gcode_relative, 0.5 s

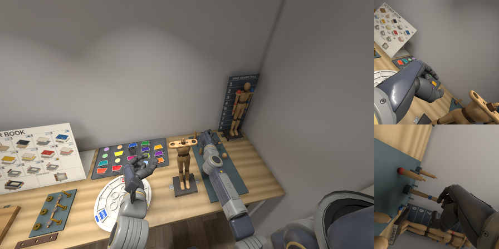R 620 -276 917, 58 -75 -31, 80 59 9, 13, tips 18 27 107, 17 66 108, 7 44 74, -10 41 66, -22 39 59. L 428 50 1077, 72 -61 -34, -65 -76 0, 17, tips 15 -24 124, 15 -69 126, 6 -43 75, -10 -40 66, -22 -39 60. Base. Camera 113 -18 1526, 71 -16 -69, -21 -98 0

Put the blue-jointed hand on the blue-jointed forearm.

T1 G91 G1 X-24.2 Y-23.2 Z-15.3 A16.7 B7.6 C-3.8 S13.2
T2 G91 G1 X0.0 Y0.0 Z0.0 A0.0 B0.0 C0.0 S17.0
